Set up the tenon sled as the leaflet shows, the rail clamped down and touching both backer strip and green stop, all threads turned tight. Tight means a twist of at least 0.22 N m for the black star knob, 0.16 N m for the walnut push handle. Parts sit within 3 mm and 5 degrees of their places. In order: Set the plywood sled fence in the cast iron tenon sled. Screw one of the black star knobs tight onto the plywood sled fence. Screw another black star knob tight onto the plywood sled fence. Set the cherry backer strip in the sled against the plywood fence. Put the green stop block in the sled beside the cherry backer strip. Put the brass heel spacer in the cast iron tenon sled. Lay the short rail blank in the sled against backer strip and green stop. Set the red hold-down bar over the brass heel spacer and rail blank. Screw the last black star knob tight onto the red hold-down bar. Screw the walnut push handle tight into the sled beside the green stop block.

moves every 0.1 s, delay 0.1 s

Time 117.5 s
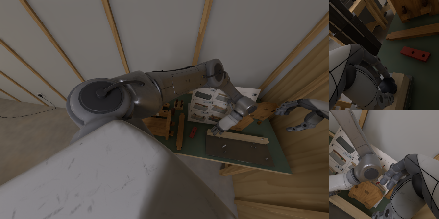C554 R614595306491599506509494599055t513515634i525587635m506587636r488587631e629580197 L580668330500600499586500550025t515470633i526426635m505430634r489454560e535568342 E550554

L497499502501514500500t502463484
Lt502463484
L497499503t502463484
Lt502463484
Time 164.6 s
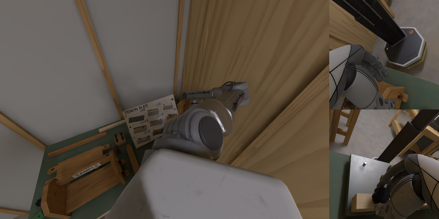C542 R556671396500600501501501400026t515530633i528572635m507572635r489547560e575571354 L365615244473595518405471510044t514479634i525419635m507419636r489456571e378522169 E425542

Rt495538484m499482492
Rt495538484
Rt495538484
Rt495538484
R500501499t495538484
R500502499t495538484
R501503499t495538484i495478492
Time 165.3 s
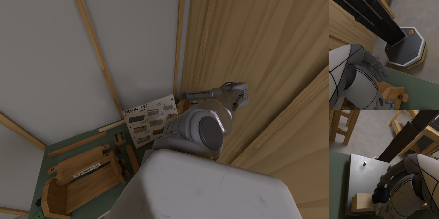C542 R556672396500600501501501400026t515530633i528572635m507572635r489547560e575571354 L365615244473595518405471510044t514479634i525419635m507419636r489456571e378522170 E425542

R501502499t495538484
Rt495538484
Rt495538484
Rt495538484
Rt495538484
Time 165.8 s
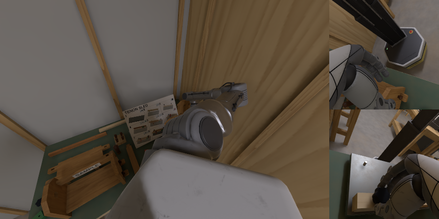C542 R556672396500600501501501400026t515529634i526572635m507572635r489547560e575572355 L365615244473595518405471510044t514479634i525419635m507419636r489456571e378522170 E425542

R501501499501504500500t495538484
R501501499501516500500t495538484
R502501499500530500500t495538484
R502501499500543500500t495538484
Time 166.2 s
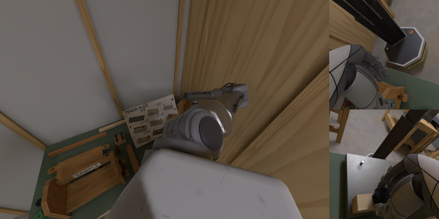C542 R557672396501600501479501402027t515529634i526572635m507572634r489547560e577574353 L366615244473595518405471510044t514479634i525419635m507419636r489456571e379522170 E425542

R503501499501551500500t495538484e518504479
R503500498501555500500t495538484
R503500498501555500500t495538484e526498469
R503501498500555500500t495539483m500483493e528501460
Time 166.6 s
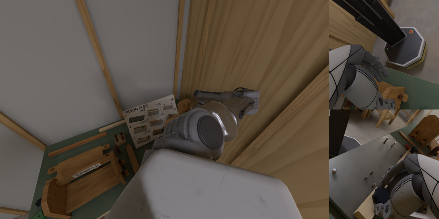C542 R557672396502600500417502444027t515529634i526572635m507571634r489547560e585574342 L365615244473595518405471510044t514479634i525419635m507419636r489456571e378522170 E425542

R504501497501555501500t495539483e530515445
R504501496501555501500t495539484e527531433
R504501495501555500500t495539484e519540426
R503501494501556500500t495539484e509545426
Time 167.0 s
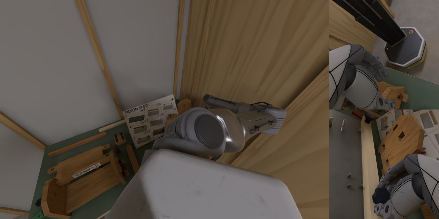C542 R557672396502600498402502522027t515529634i526572635m508572634r489547560e596584317 L365615244473595518405471510044t514479634i525419635m507419636r489456571e378522170 E425542

R503501494501555500500t505540483i497479493m498481492e502537436
R502501494501554500500t505540483e494536444
R501500494501553500500t505539483e479551447
R500500494501554500500t504539483m498480492e460569452
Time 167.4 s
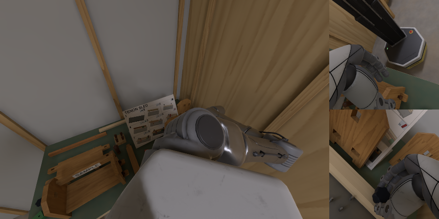C542 R557672395500600498438502579026t515531633i527574635m508573635r489547560e596595298 L365615244473595518405471510044t514479634i525419635m507419636r489456571e378522170 E425542

R499500494501555500500t504538483e445575464
R498500495500555499500t504538483e436570480
R498501496500556499500t504537483i496477492
R498500496500556499500t504537483
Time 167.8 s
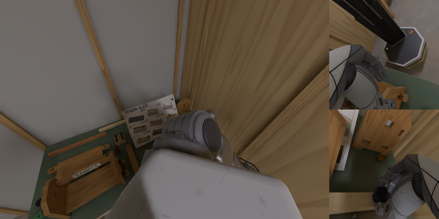C542 R557672395498600500523501597026t515531633i526574635m506573635r489547560e568630284 L365615245473595518405471510044t514479634i525419635m507419636r489456571e378522170 E425542

R498500496499553499500t504537483
R498500497499543499500t504537484i497476492
R498500497499533499500t504537484
R499500497499524499500t504537484
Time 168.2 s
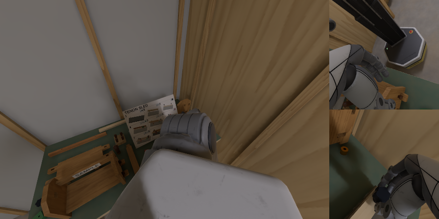C542 R557672394498600501577501564026t515531633i526574635m506573635r489547560e547642291 L366615244473595518405471510044t514479634i525419635m507419636r489456571e379522170 E425542

R499500497499517500500t503537484e484506516
R499500497499509500500t503537484
Rt503537484
Rt503537484
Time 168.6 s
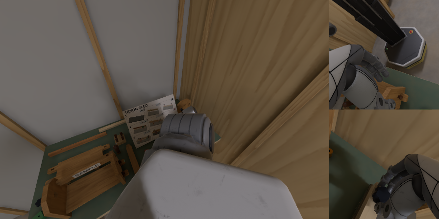C542 R556672395499600501586500551026t515531633i526574635m506573635r489547560e543644295 L366615244473595518405471510044t514479634i525419635m507419636r489456571e378522170 E425542

Rt503537484
Rt502525492i497484496m500486495
Rt500506498i499496499m500496499
Rt500499500i500501500m499500500
Rm499500500
Rt500499500m500500499
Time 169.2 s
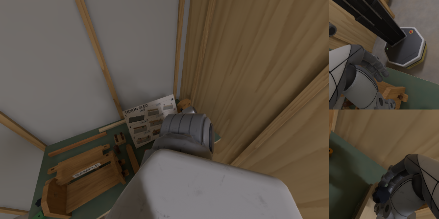C542 R556672395499600501586500551031t515530633i527577636m506576636r489547560e543644296 L365615245473595518405471510044t514479634i525419635m507419636r489456571e378522170 E425542

Rt500499500i500499500
Rt499496500i500502500m501502500
Rt499491500i499506499m500506500r500498504
Ri499506499m500507500r500497507
Rr500497507
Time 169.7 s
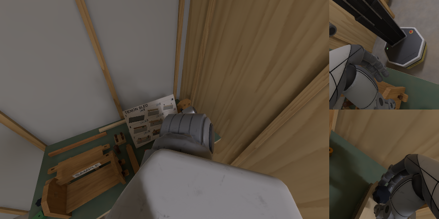C542 R556672394499600500586501551040t514524633i526581635m507580635r489546562e543644296 L366615245473595518405471510044t514479634i525419635m507419636r489456571e379522170 E425542

R501499499500496500500i500499500m500501500r500499506
R502499499500485500500i500497500m500498500r500499504
R502498499500473500500m500497500r500500503
R502498499500459500500t500500501
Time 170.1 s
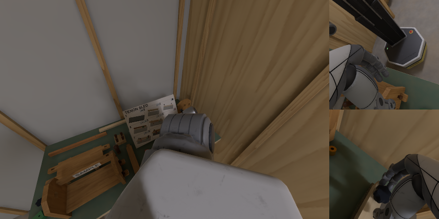C542 R557673394499600500578501563045t514521633i526582635m507582635r489543570e549642291 L366615245473595518405471510044t514479634i525419635m507419636r489456571e379522170 E425542

R503497499501449501500e558467473
R503497499501446501500
R502497500501445501500
R502497500501445502500
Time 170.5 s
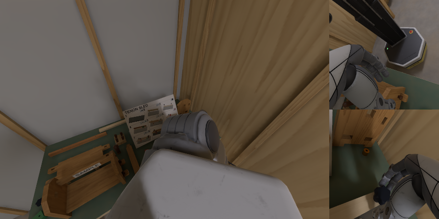C542 R557672395501600499516501599044t514521634i526581635m507581635r489544571e574625285 L366615245473595518405471510044t514479634i525419635m507419636r489456571e378522171 E425542

R503497500501445502500e559434517
R502497500500445502500e548433532
R501498501500446502500e536435546
R502498501500446502500e515462548
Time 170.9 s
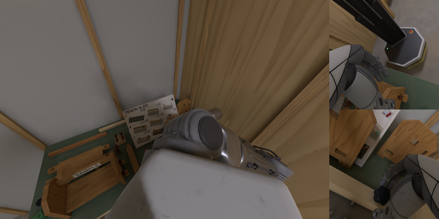C542 R557672395502600499439502579044t514521634i526581635m507581635r489544571e594598297 L365615245473595518405471510044t514479634i525419635m507419636r489456571e378522171 E425542

R501497501499446502500e493498544
R497496501499445503500
R497497500499445502500
R499497501499444501500
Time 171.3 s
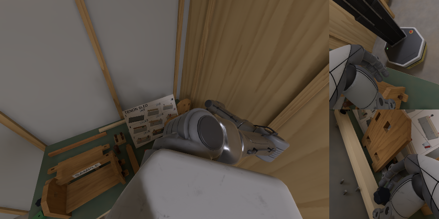C542 R557672395501600501401500512044t514521634i526581635m507581635r489544571e591596316 L365615245473595518405471510044t514479634i525419635m507419636r489456571e378522170 E425542

R500498501499445500500
R499498500499445500500
R499498500499445499500
R499497499499445499500e478485542
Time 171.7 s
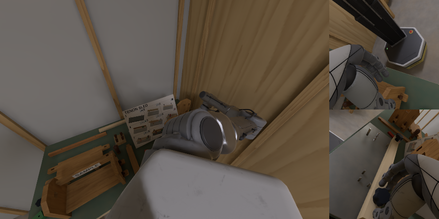C542 R556672395499600501423500436044t514521634i526581635m507581635r489544571e583592336 L365615244473595518405471510044t514479634i525419635m507419636r489456571e378522170 E425542

R499497499499448499500
R500498499499457499500
R500499499499467499500
R500498499500476499500
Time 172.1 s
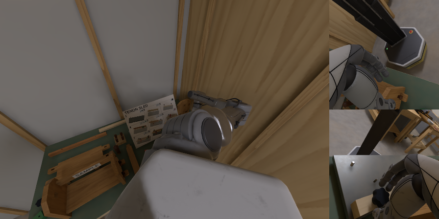C542 R556672395500600500481500402044t514521634i526581635m507581635r489544571e578588345 L365615244473595518405471510044t514479634i525419635m507419636r489456571e379522170 E425542

R500498499500483500500t500503500i500499500m500498500
Rt501506500i500495500m500494500
R500499499500498500500t501509500i500492500m500491500
Rt502510500i500489500m500490500
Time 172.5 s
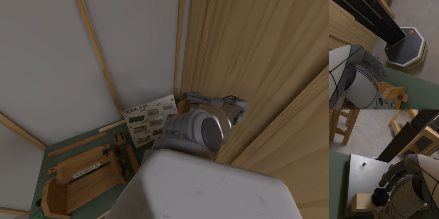C542 R556672395500600500501500400037t514525634i526578635m507577635r489544571e577587346 L365615244473595518405471510044t514479634i525419635m507419636r489456571e378522170 E425542

Rt501504500i500491500m500495500
Rt500503499i499500500m500499500
Rt502520494i498493497m500492496r500500498
Rt504535487i497486495m500485493r500500497
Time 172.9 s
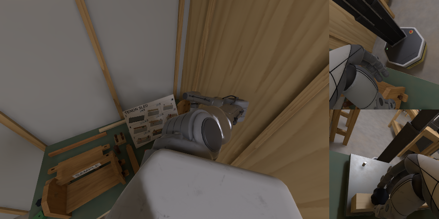C542 R556672396500600500501500400029t515528634i526574635m507572635r489544571e577587347 L365615244473595518405471510044t514479634i525419635m507419636r489456571e378522170 E425542

Rt505542481i498481493m499481491r500500497
R501499498t505540483r500500497
Rt505540483i497479494m499481492r500500497
Rt504539482r500500497
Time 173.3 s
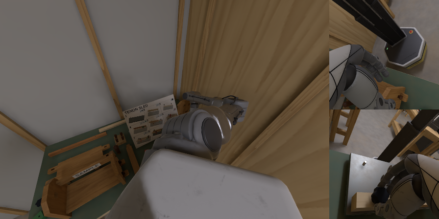C542 R556672395500600500501500400025t515530634i526573635m506570634r489544566e577587346 L365615244473595518405471510044t514479634i525419635m507419636r489456571e378522169 E425542

Rt504540482r500501497
R501499498500503500500t504540482i497479493r500501497
R501499498500514500500t504539483r500501497
R501499498500528500500t504538484i498480494m500483493r500501497
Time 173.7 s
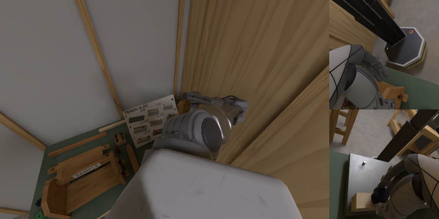C542 R556672396500600500493500400026t515530634i526573635m506570635r489545563e577587346 L366615244473595518405471510044t514479634i525419635m507419636r489456571e379522169 E425542

R502499499500542500500t504537484m500484493
R502499499500551500500t503536485i497482494r500501499
R502499498500555500500t503535486m500485494r500501499e518508472
R502499498500555500500t503534486i497483494m500486494
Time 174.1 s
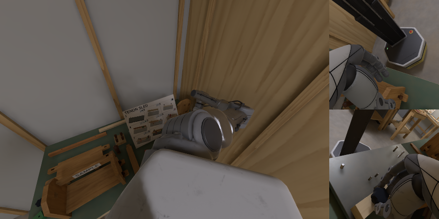C542 R556672396501600500431500428026t515530634i526573635m506570635r489546560e582591337 L365615244473595518405471510044t514479634i525419635m507419636r489456571e378522169 E425542

R502499497501555500500t503534486
R502499497501556501500t503534486
R502499496501556501500t503536486i497483495m500485494e518514445
R502500496501555501500t503537485i497482495e507529439
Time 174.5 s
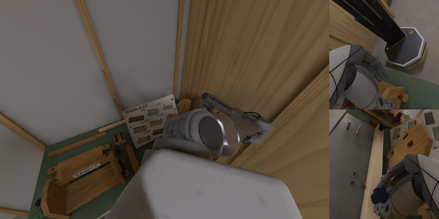C542 R556672396501600499401501490026t515529634i526573635m506570635r489546560e589593323 L365615244473595518405471510044t514479634i525419635m507419636r489456571e378522169 E425542

R502500496501555501500t503538484i497482494e497539436
R501500495501556500500t503537485e491537440
R500500495501555500500t503536485e484536446
R500500495501555500500t503535485e471543454
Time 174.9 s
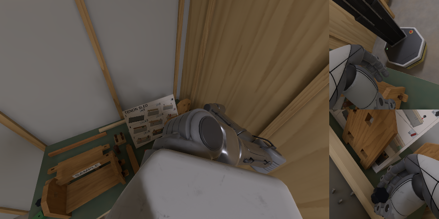C542 R557672396501600499431501572026t515530634i527573635m507571635r489546560e588609294 L365615244473595518405471510044t514479634i525419635m507419636r489456571e378522170 E425542

R499500495501555500500t503535486e459551463
R498500496501555500500t503535486m499484493e445556475
R497500496501555500500t503535486e434556488
R497500497500555499500t503535486e429550502
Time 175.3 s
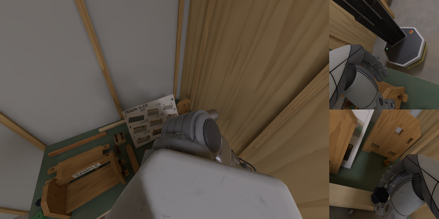C542 R557672395499600500494500600026t515530634i527574635m506571635r489546560e574625284 L365615245473595518405471510044t514479634i525419635m507419636r489456571e378522170 E425542

R497500497500555499500t503535486i497480494
R497499498500552499500t503536485m500483493
R497499498500543499500t503536485
R498499499499533499500t503535486
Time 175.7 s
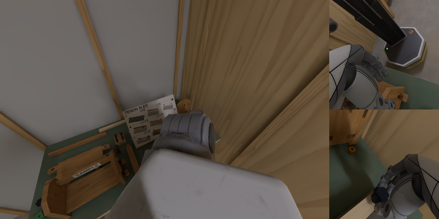C542 R557672395499600501570500572025t515531634i527574635m506571635r489546560e541645291 L365615245473595518405471510044t514479634i525419635m507419636r489456571e379522170 E425542

R498499499499524499500t503534486m500484493
R498499499500518500500t502534486
R498499499500509500500t502534486
Rt502533486
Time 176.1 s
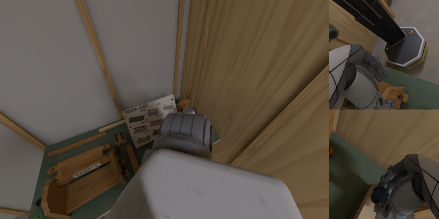C542 R557672395500600501586500551025t515531634i527574635m507571635r489546560e533647297 L366615245473595518405471510044t514479634i525419635m507419636r489456571e378522170 E425542

Rt502533487
Rt502533486
Rt501523493i497487496m500489496
Rt500505499i499497499m500497499
Rt500499500i500501500m500501500
hold
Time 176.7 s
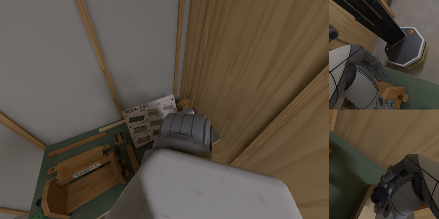C542 R557672395500600500586500551028t515530634i527575635m507573635r489546560e533647297 L365615245473595518405471510044t514479634i525419635m507419636r489456571e378522170 E425542

Rt500499500
Ri500500499m500500499
Rt499496500i500503500m500502500
Rt499492500i499507500m500507500r500498504
Ri498508500m500509500r500499506
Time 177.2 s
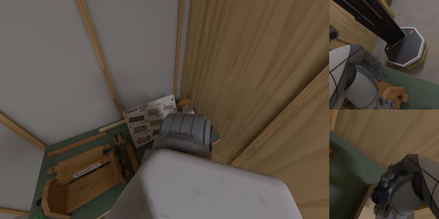C542 R557672395500600500586500551034t515527634i527578635m506575635r489546560e533647297 L366615245473595518405471510044t514479634i525419635m507419636r489456571e378522170 E425542

Ri499504500m500508500r500499506
Ri499499500m500501500r500499506
Ri500497500r500499505
R502499499500497500500i500497500r500499504
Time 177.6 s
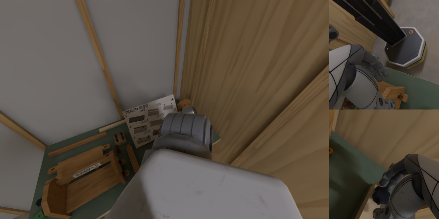C542 R557672395500600500586500551046t514521634i526583635m507583635r489544568e533647297 L366615245473595518405471510044t514479634i525419635m507419636r489456571e379522170 E425542

R502499499500486500500
R502499499500472500500
R503499498500459500500e547485471
R503499498500450501500
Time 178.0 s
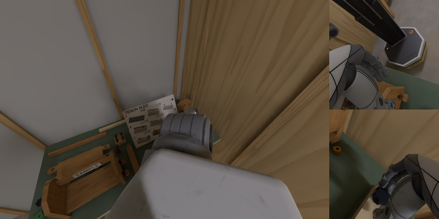C542 R557672395501600499573500568044t514521634i526581635m507581635r489544571e539646293 L366615245473595518405471510044t514479634i525419635m507419636r489456571e379522170 E425542

R503499499500445502500
R503498500501445502500
R503498500501445502500
R502498500501445502500
